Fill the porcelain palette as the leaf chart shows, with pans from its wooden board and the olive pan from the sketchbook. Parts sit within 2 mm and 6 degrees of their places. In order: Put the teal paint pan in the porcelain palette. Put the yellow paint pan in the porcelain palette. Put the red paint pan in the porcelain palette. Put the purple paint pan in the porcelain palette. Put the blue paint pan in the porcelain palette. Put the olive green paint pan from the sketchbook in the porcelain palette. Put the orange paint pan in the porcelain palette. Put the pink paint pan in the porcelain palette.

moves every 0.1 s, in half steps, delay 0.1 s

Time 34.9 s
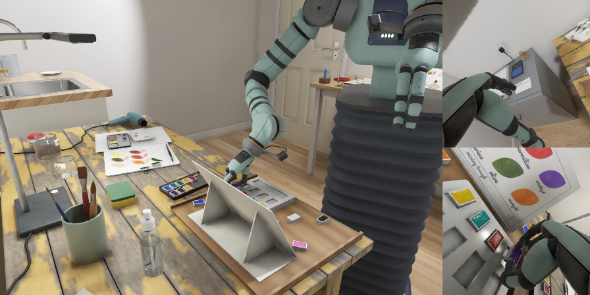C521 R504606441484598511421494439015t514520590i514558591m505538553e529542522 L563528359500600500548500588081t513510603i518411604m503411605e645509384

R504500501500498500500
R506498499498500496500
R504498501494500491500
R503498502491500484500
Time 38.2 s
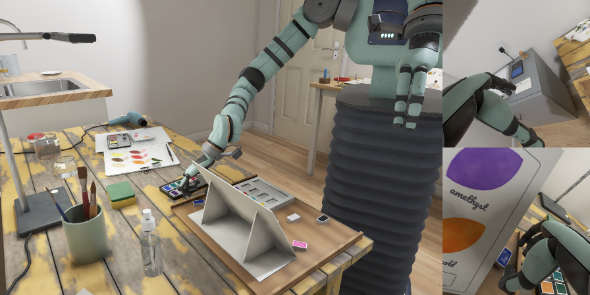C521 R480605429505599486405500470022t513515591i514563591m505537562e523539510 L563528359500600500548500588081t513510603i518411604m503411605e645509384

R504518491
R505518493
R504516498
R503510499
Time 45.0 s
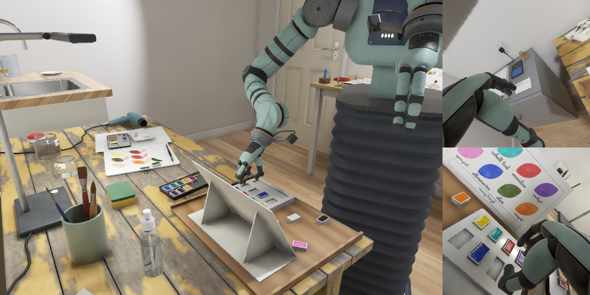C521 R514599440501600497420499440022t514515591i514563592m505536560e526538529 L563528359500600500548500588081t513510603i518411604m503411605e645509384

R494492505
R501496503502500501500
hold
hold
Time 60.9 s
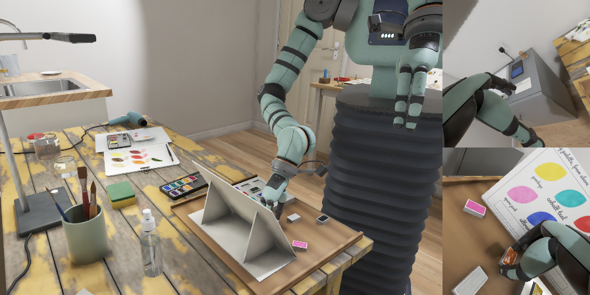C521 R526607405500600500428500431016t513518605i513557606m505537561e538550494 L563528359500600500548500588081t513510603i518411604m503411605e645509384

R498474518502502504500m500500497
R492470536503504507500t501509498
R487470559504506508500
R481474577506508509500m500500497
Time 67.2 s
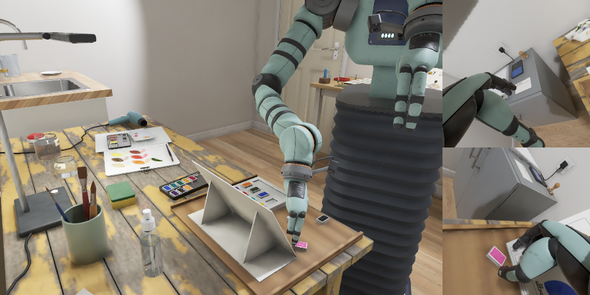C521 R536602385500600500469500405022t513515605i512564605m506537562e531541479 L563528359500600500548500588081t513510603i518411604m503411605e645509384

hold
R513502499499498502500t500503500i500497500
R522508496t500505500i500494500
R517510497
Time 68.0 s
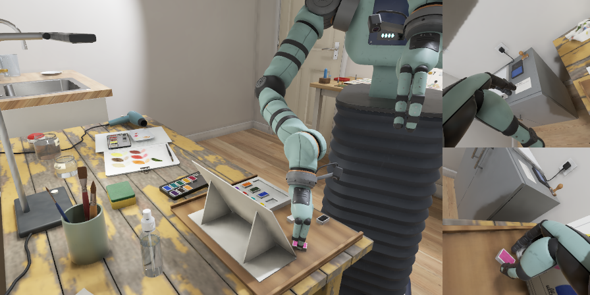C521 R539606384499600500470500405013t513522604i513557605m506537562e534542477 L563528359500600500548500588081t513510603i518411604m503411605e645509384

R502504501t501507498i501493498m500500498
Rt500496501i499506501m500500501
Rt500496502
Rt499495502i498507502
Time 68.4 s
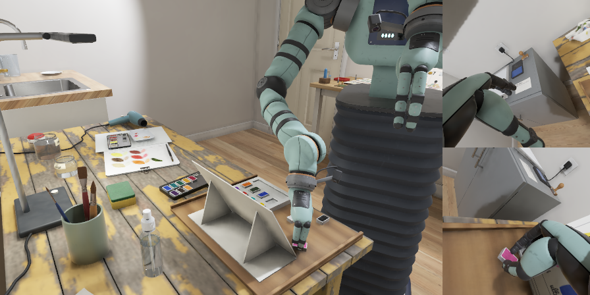C521 R539607384499600500470499405006t513526603i514552604m505537561e534542477 L563528359500600500548500588081t513510603i518411604m503411605e645509384

Rt499498501i499503501
Rt500504500i500498500
Rt500508499i501493499
Ri501493500
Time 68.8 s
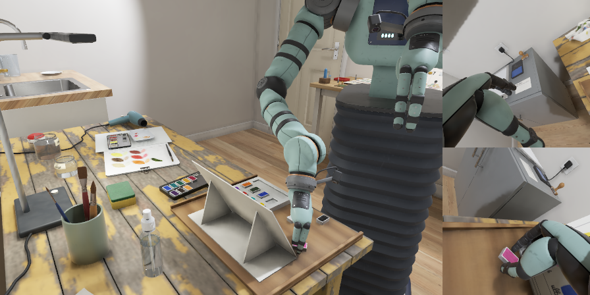C521 R538607384499600500470500405011t513523605i512557606m505537562e535542477 L563528359500600500548500588081t513510603i518411604m503411605e645509384

Rt500506500i500495500
Rt500503499i500497499
Rt501507498i501493498m500500498
R501496503m500500497
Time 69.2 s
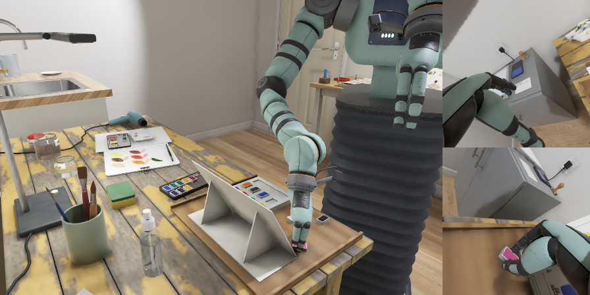C521 R539607384499600500470500405006t512526605i513554606m505537562e535542477 L563528359500600500548500588081t513510603i518411604m503411605e645509384

R500490507500498500500t501509498i501492498
R500484514500494500500m500500497
R497482529496482502500m500500497
R493484546495470504500e451480544
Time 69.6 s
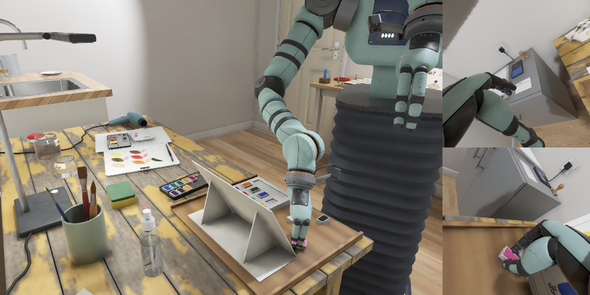C521 R538606385499600500472499404006t513527605i513553606m505537559e533542479 L563528359500600500548500588081t513510603i518411604m503411605e645509384

R489484558495464504500
R487486566495462504500m500500497
R487488569493462503500
R488488567496462502500
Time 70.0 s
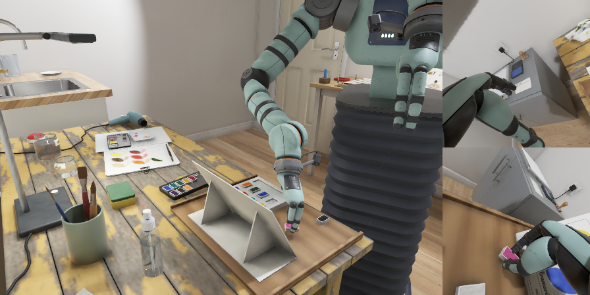C521 R536603397496600495497495400006t513527605i513554606m506537557e522537490 L563528359500600500548500588081t513510603i518411604m503411605e645509384

R488490567496464502500
R488490567495464504500
R488492567495462504500
R489492565496460502500
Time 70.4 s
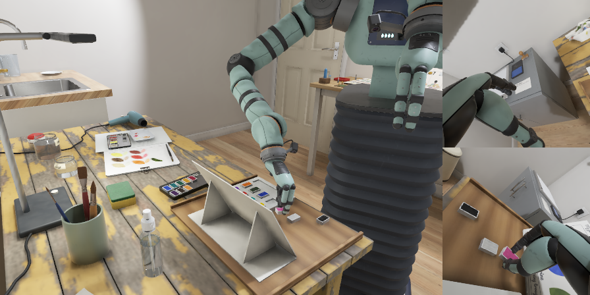C521 R533601411495599489524491403006t513527605i513554606m506537555e512526501 L563528359500600500548500588081t513510603i518411604m503411605e645509384

R491494559496462502500
R491498549495466504500
R494502534496472502500
R495504521497480501500
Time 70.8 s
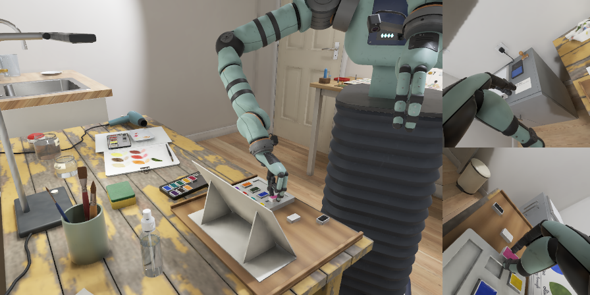C521 R531601424496599484551488415006t513527605i513554606m506537555e503510500 L563528359500600500548500588081t513510603i518411604m503411605e645509384

R498500511499490502500
R502496504502496501500
hold
hold
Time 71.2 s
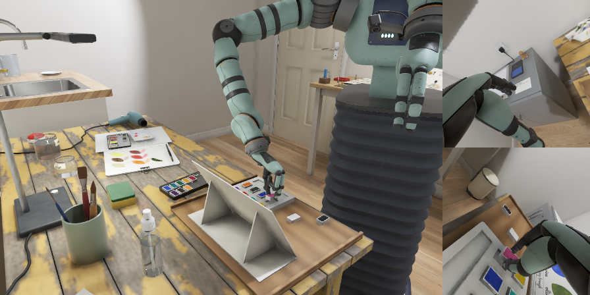C521 R530602426497598482559488420006t513527605i513554606m506537555e502503493 L563528359500600500548500588081t513510603i518411604m503411605e645509384

hold
hold
R504498501
hold
hold
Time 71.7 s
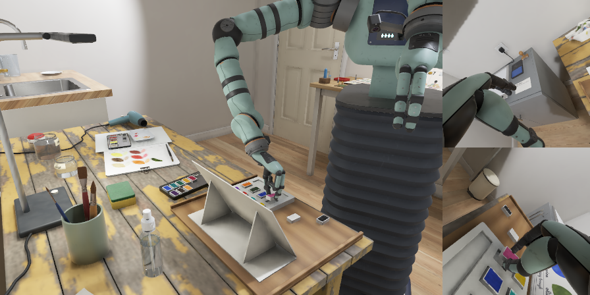C521 R530602426497598483559488420006t513527605i513554606m506537555e502502492 L563528359500600500548500588081t513510603i518411604m503411605e645509384

R503502502500498500500
R502506501
R500504500500498500500
R503504502
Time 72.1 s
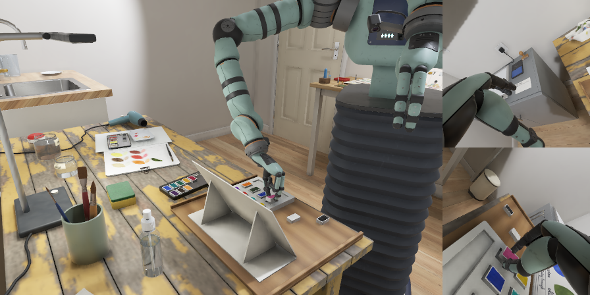C521 R530603426497598483560488421006t513527605i513554606m506537555e502503491 L563528359500600500548500588081t513510603i518411604m503411605e645509384

hold
R505498503503500499500
R505500503508500498500
R503500499516500499500
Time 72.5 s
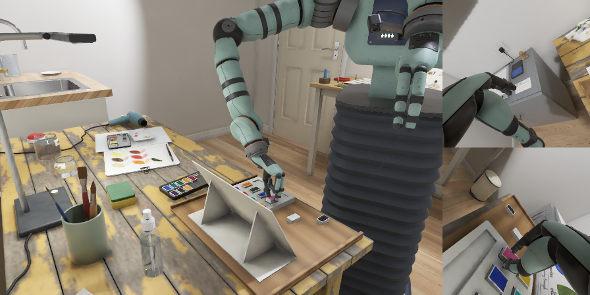C521 R530604427498599484560489421005t512527605i513554606m506537555e502502489 L563528359500600500548500588081t513510603i518411604m503411605e645509384

R502500497521500497500
R502500494521500497500
R501500496514500500500
hold
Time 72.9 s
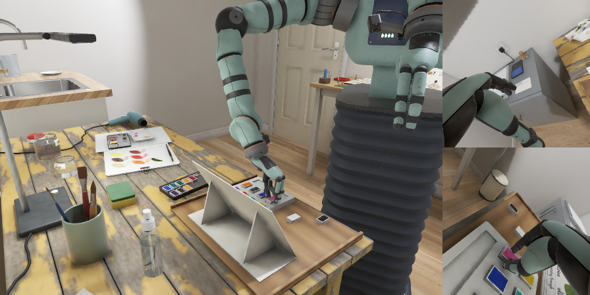C521 R530604426500600499560499420005t513527605i513554606m506537555e505495475 L563528359500600500548500588081t513510603i518411604m503411605e645509384

hold
hold
Rt500506498i501494498
Rt500502500i500498500
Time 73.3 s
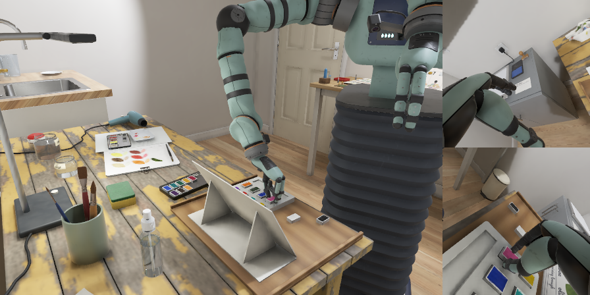C521 R530604426500600499560500420005t513527605i513554606m506537555e505495474 L563528359500600500548500588081t513510603i518411604m503411605e645509384

R502498501500500500500t500499500i500501500
Rt500498500i500501500
Rt500498500i500502500
Rt500497500i500502500
Rt500493500i500506500m500500501
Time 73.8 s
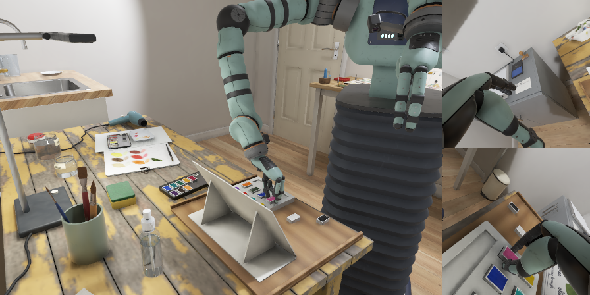C521 R530604426500600500560500420008t513526605i513555606m506537555e505495474 L563528359500600500548500588081t513510603i518411604m503411605e645509384

Rt500493500m500499503
R504498501t500493499i500505499m500500506
hold
R502496501m500500504
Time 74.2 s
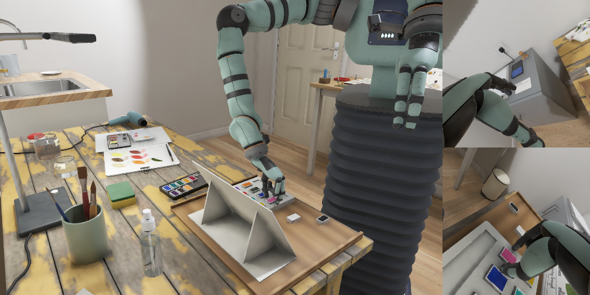C521 R530604426500600500560500420016t513520605i513560605m506536557e505495474 L563528359500600500548500588081t513510603i518411604m503411605e645509384

R499488502i500498500m500500503
R495480504i500497501
R486468507t500501501
R474458509t500502501i500498500
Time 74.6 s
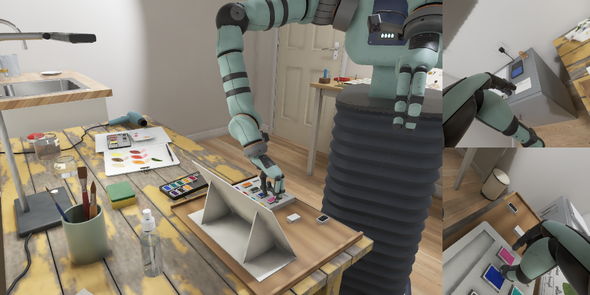C521 R529602426500600499560500420018t513518604i513560605m506536562e505493474 L563528359500600500548500588081t513510603i518411604m503411605e645509384

R465452512t500503501
R459448513t500502500e494452508
R455448513e493456517
R457450514e494460520
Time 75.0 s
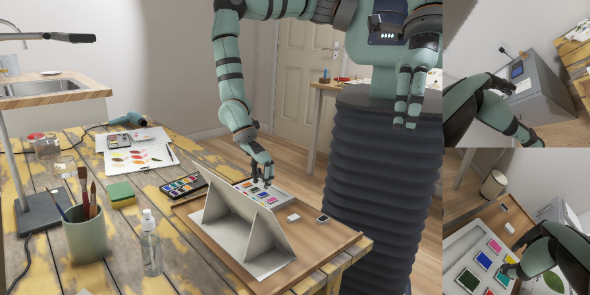C521 R521593429500600499560499420015t513520605i513558605m506536562e503483476 L563528359500600500548500588081t513510603i518411604m503411605e645509384

R463452511e496464517
R472458510e497470515
R482466505e498478513
R492478504e499490504
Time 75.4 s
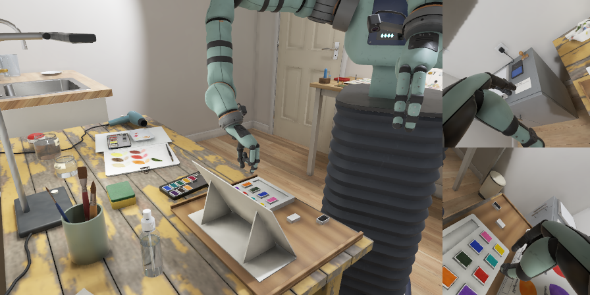C521 R512582432500600499560499420014t513520605i513558605m506536562e502473482 L563528359500600500548500588081t513510603i518411604m503411605e645509384

R499486502
hold
hold
hold
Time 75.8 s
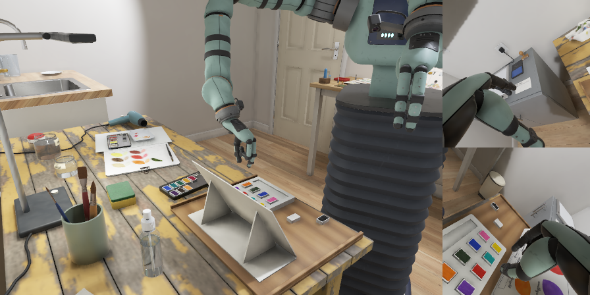C521 R511580432500600499560500420014t513520605i513558605m506536562e502472483 L563528359500600500548500588081t513510603i518411604m503411605e645509384

hold
hold
hold
hold
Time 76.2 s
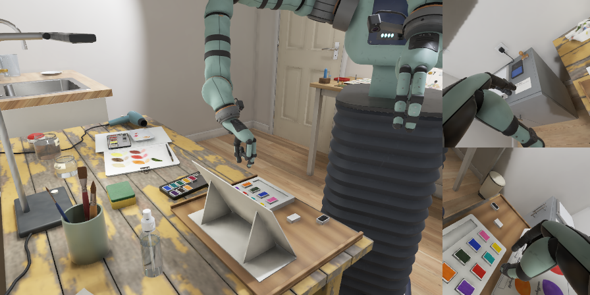C521 R511580432500600499560500420014t513520605i513558605m506536562e502472483 L563528359500600500548500588081t513510603i518411604m503411605e645509384

hold
hold
hold
hold
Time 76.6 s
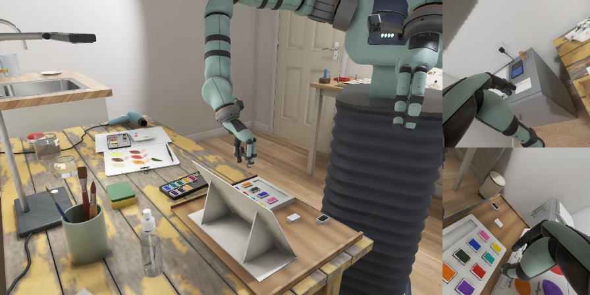C521 R511580432500600499560500420014t513520605i513558605m506536562e502472483 L563528359500600500548500588081t513510603i518411604m503411605e645509384

done
